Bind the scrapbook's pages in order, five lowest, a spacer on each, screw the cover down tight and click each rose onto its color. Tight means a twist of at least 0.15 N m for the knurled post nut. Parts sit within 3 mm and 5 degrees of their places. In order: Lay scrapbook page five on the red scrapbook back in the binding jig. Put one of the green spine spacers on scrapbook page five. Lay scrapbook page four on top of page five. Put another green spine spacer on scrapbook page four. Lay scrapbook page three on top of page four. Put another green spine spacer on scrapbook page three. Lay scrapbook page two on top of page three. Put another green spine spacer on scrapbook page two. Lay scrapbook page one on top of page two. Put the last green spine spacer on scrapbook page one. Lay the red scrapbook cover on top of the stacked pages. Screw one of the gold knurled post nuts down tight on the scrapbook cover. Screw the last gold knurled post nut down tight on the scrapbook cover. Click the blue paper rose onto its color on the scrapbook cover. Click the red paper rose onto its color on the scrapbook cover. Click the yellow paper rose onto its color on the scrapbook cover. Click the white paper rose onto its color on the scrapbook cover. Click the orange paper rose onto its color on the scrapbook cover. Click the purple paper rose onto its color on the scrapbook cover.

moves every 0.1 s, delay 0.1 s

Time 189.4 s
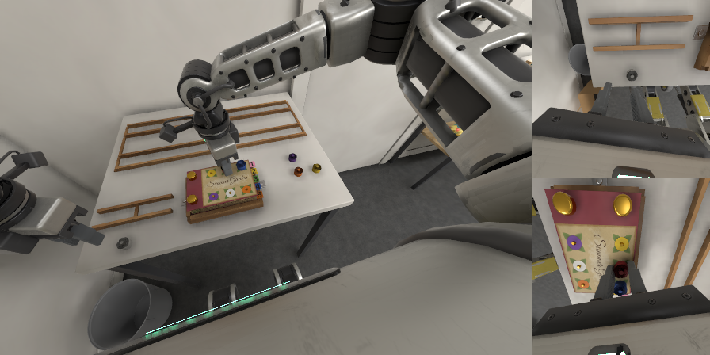C555 R475591316500600500450500587023e544514320 L416586268500600500600500502034e375526210 E483555

hold
R500503500500500500511
R500500500
hold
R500496500
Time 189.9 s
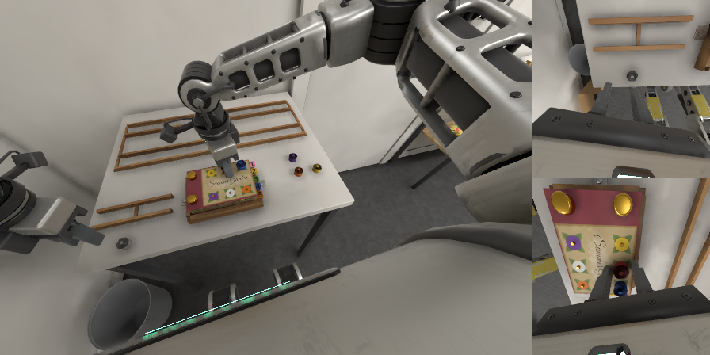C555 R475591316500600500450500587034e544514319 L416586268500600500600500502034e375526209 E483555

R501488500
R505480501e509487499
R521483503e524487500
R539492506e538490500
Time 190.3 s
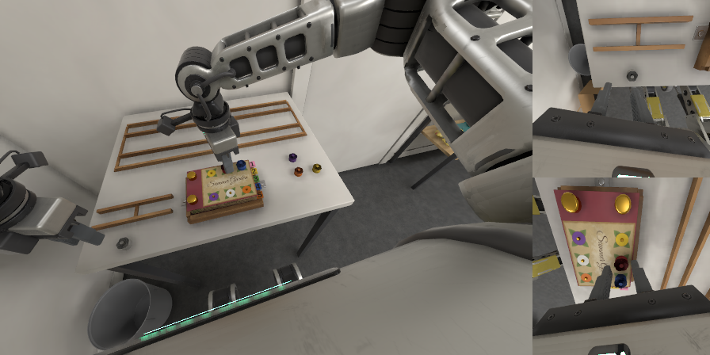C555 R477585316500600501450500587034e546512319 L416586268500600500600500502034e375526210 E483555

R549498507
R552499507
R552499507
R552500508
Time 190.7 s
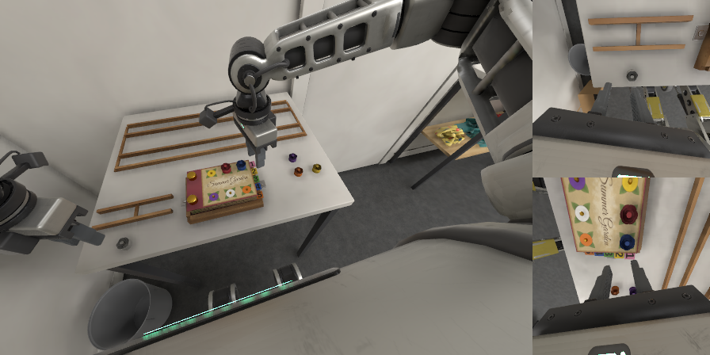C555 R498584319500600500450499587034e564509319 L416586268500600500600500502034e375526210 E483555

R552500508
R553500507
R552500507
R549500507e543504475
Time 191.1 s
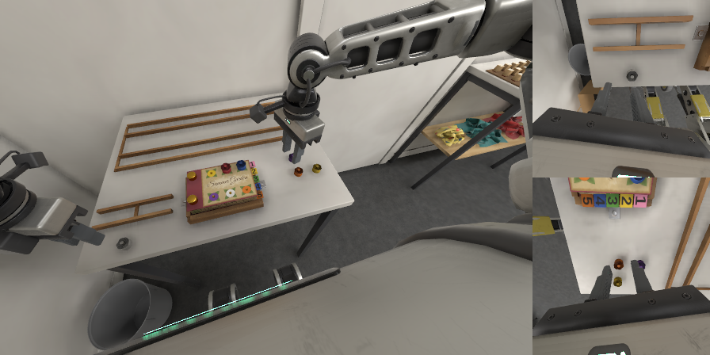C555 R520584323500600501450499587034e587510312 L416586268500600500600500502034e375526209 E483555

R541500506e534502477
R533500504
R523500503
R514500502
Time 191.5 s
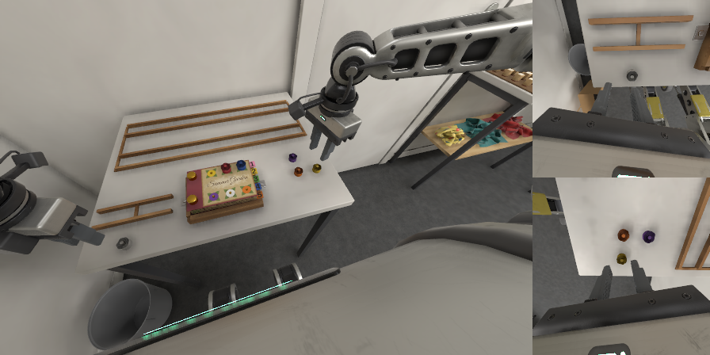C555 R537584325500600500450500587034e602512303 L416586268500600500600500502034e375526209 E483555

R506500501
hold
hold
R499511501
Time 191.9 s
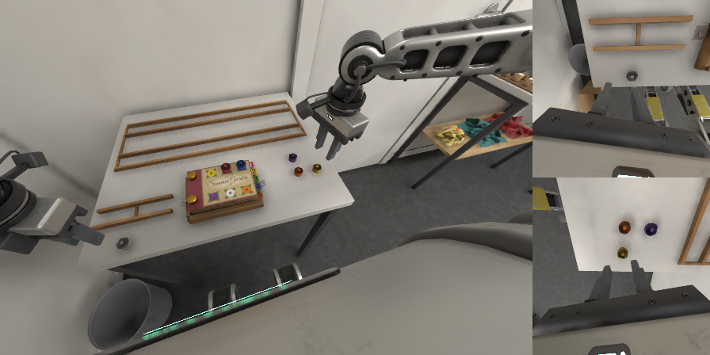C555 R539584326500600500450500587034e605513300 L416586268500600500600500502034e375526209 E483555

R499523502
R500534502
R500538502
R499533501
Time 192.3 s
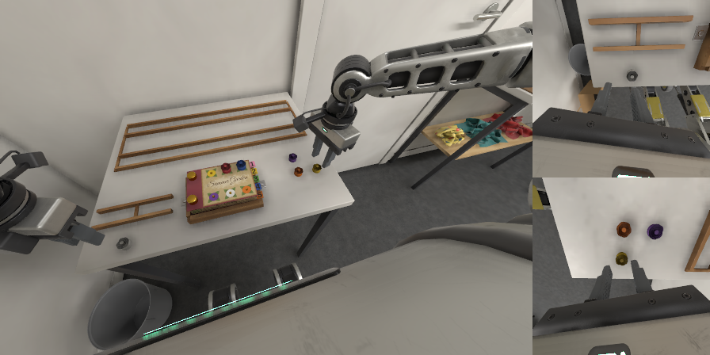C555 R539595326500600500450500587034e604516302 L416586268500600500600500502034e375526210 E483555

R499524500
R500513500500500500500
hold
hold
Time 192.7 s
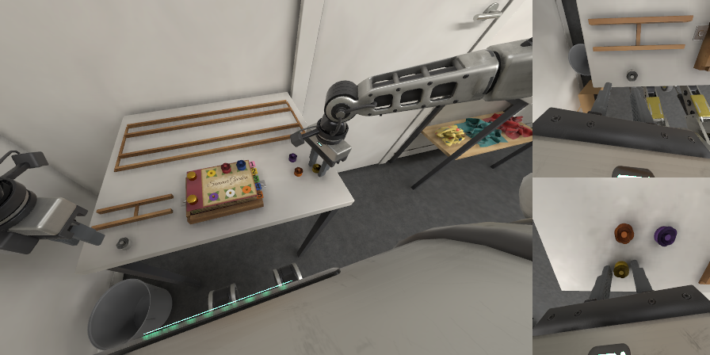C555 R539603327500600500450500587034e601520305 L416586268500600500600500502034e375526209 E483555

R500499500500500500466
hold
hold
hold
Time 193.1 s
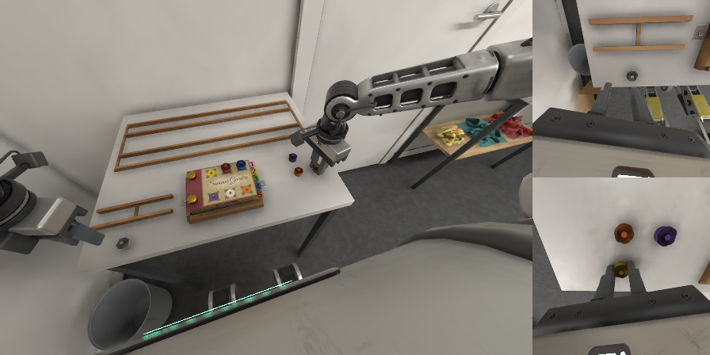C555 R539603327500600500450500587022e601520305 L416586268500600500600500502034e375526209 E483555

R500498500
R500489500
R500478500e504490496
R500467500e505486494
R496460500e504486495
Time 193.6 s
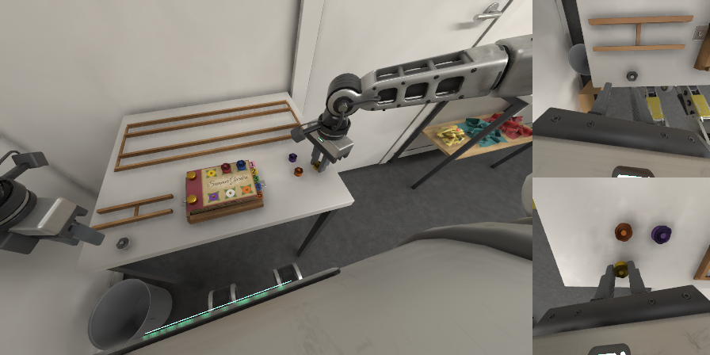C555 R539599327500600500450500586023e602518304 L416586268500600500600500502034e375526209 E483555

R479468496e489486507
R462481493e471487520
R451492492e460489526
R448495492e456491525
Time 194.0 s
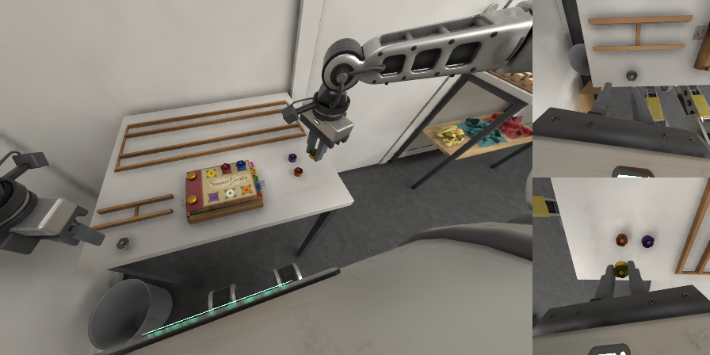C555 R530586325501600500450500586023e597512306 L416586268500600500600500502034e375526210 E483555

R448496492500500501500e454494522
R448497491e453494518
R448497491
R448497491
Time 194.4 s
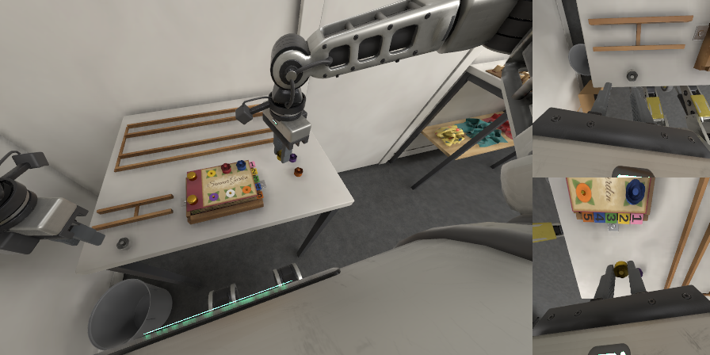C555 R508584321501600500450500587023e577509316 L416586268500600500600500502034e375526210 E483555

R449497492
R449497492
R450497492
R452497492
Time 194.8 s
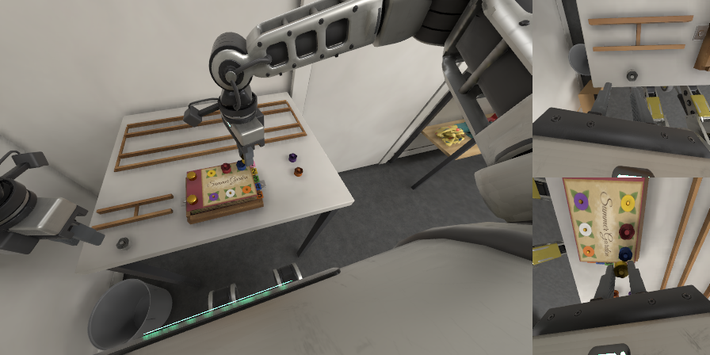C555 R486582317501600500450500587023e556509319 L416586268500600500600500502034e375526210 E483555

R460497493
R469497495
R480499497
R488500498
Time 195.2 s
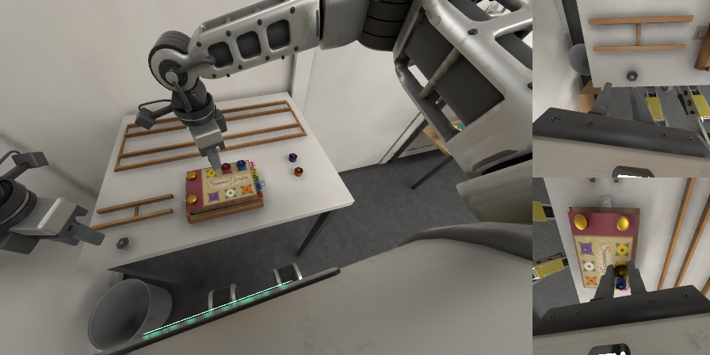C555 R469581314500600500450500587023e539510318 L416586268500600500600500502034e375526210 E483555

R495500499
hold
R500500500
hold
hold
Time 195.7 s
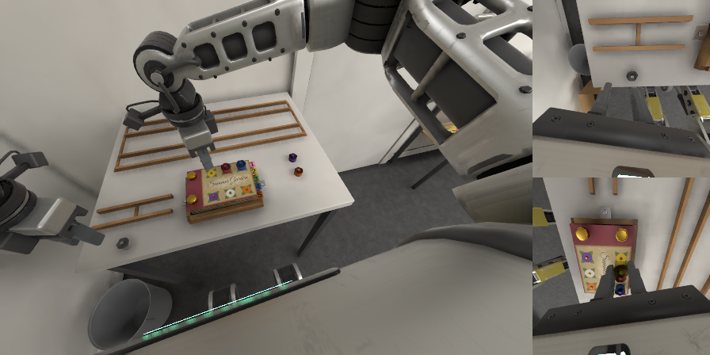C555 R466581313500600500450500587023e536510317 L416586268500600500600500502034e375526210 E483555

R500509500
R500517500
R500520500
R500517500
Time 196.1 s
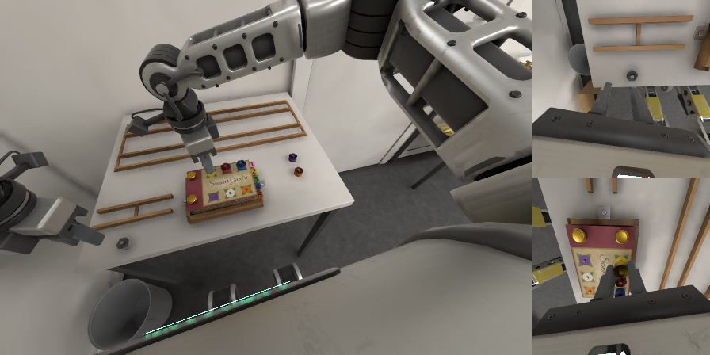C555 R466586313500600500450500587023e536512317 L416586268500600500600500502034e375526209 E483555

R500513500
R500508500
R500507500
R500506500
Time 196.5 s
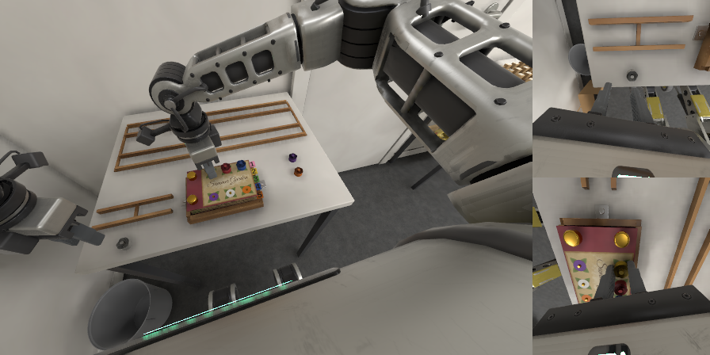C555 R466590313500600500450500587023e535515317 L416586268500600500600500502034e375526210 E483555

R500506500
hold
hold
R500503500500500500511 L510505504
R500500500 L518513508
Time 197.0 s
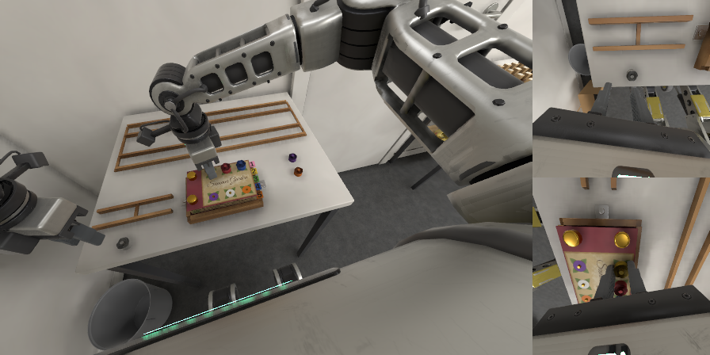C555 R466591313500600500450500587023e534515318 L416586268500600500600500502034e375526210 E483555

L515526507
R500496500 L507536503
R501488500 L502535500
R504481501 L501526500
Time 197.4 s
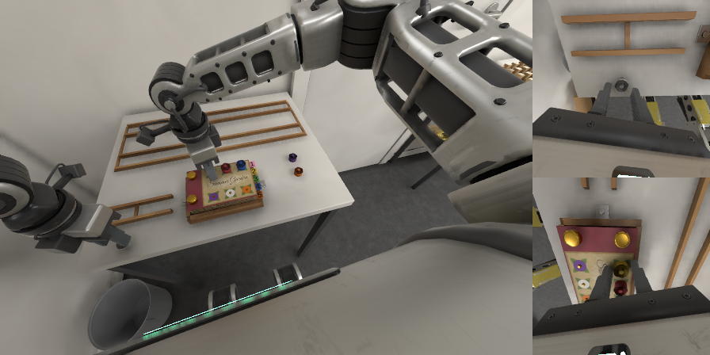C555 R466590313500600500450500587034e535515317 L422598271500600499600500502034e375529217 E483555

R515484502500498500500 L500513500
R527491504500496500500 L500504500500500500466
R539496506500495500500e538491504
R547498507500494500500e546493503
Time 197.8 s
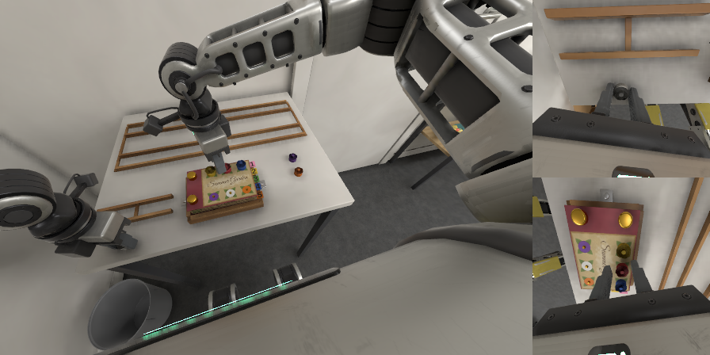C555 R474584314500600500447500585034e542511318 L422603271500600500600500502023e375532218 E483555

R551500507499494500500e549495500
R552500507499494500500e550498497 L500498500
R551500507500493499500 L500489500
R551500507500493499500 L500477500
